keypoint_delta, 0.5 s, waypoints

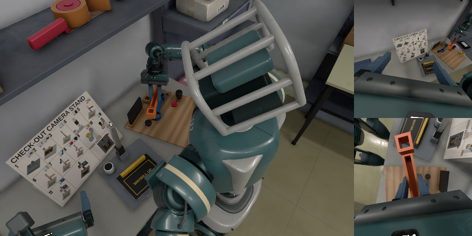R -103 768 728, -4 94 -33, -99 1 14, 23. L -261 501 164, -42 50 76, 90 14 41, 110. Base. Camera 1039, -1 78 62, 100 1 0

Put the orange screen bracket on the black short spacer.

R411442403440501501471500540 L500500500 B500500500
